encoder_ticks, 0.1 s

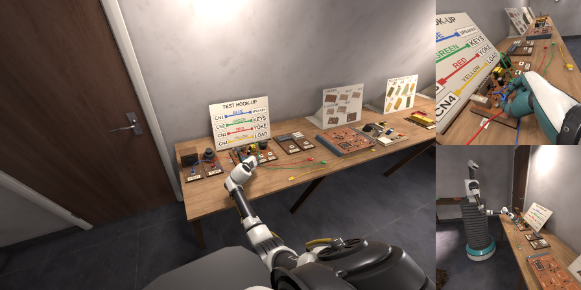R joints 10 5 79 -46 -51 124, 556 -367 52, 74 -2 -67, 1 -100 5, 5, tips 18 33 124, 18 59 125, 6 46 62, -10 43 56, -22 42 50. Torso joints 387. Base. Head -20 42. Camera 75 -31 694, 69 -25 -68, -34 -94 0
2167,2107,2944,1525,1464,3455,5,18,33,124,18,59,125,6,46,62,-10,43,56,-22,42,50,387,0,0,2048,1821,2527

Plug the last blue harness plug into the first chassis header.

2165,2107,2922,1515,1480,3466,0,19,62,112,21,33,112,6,46,62,-11,42,56,-22,42,50,386,0,0,2048,1822,2526
